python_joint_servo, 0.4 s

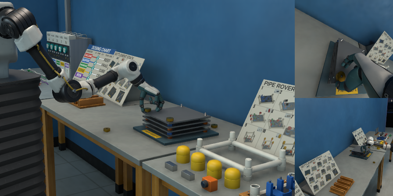R joints 26 11 79 -12 -74 38, 560 -379 105, 0 0 -100, 77 -64 0, 52, tips 17 10 125, 24 77 125, 7 78 125, -10 40 66, -21 39 59. Torso joints 404. Base. Camera -979 -1677 615, 74 63 -22, 65 -76 0
arm.servo_j([0.446, 0.198, 1.376, -0.209, -1.297, 0.662])
arm.gripper.move(0.052)
arm.move_thumb(0.017, 0.010, 0.125)
arm.move_index(0.024, 0.077, 0.125)
arm.move_middle(0.007, 0.078, 0.125)
arm.move_ring(-0.010, 0.040, 0.066)
arm.move_little(-0.021, 0.039, 0.059)
torso.move(0.404)
base.move(0.000, 0.000, 0.000)

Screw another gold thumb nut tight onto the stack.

arm.servo_j([0.412, 0.182, 1.429, -0.225, -1.318, 0.668])
arm.gripper.move(0.043)
arm.move_thumb(0.015, 0.011, 0.125)
arm.move_index(0.024, 0.070, 0.125)
arm.move_middle(0.007, 0.069, 0.125)
arm.move_ring(-0.010, 0.040, 0.065)
